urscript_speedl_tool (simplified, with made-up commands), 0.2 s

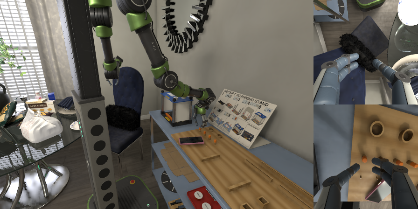R 299 518 978, 6 99 -10, 56 -11 -82, 27, tips 0 -22 146, 12 22 147, -12 22 146. L -444 328 1524, 0 100 0, -97 0 -23, 32, tips 0 25 145, 12 -24 146, -12 -25 147. Base. Camera 582, -1 34 94, 100 2 0

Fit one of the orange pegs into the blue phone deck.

right: speedl(in_tool([0.000, -0.009, 0.046, 0.00, 0.00, 0.00]), a=5)
right: rq_move(200)
right: set_thumb([0.000, 0.000, 0.000])
right: set_index([0.000, 0.000, 0.000])
right: set_middle([0.000, 0.000, 0.000])
left: speedl(in_tool([0.000, 0.000, 0.000, 0.00, 0.00, 0.00]), a=5)
left: rq_move(189)
left: set_thumb([0.000, 0.000, 0.000])
left: set_index([0.000, 0.000, 0.000])
left: set_middle([0.000, 0.000, 0.000])
set_base([0.000, 0.000, 0.00])
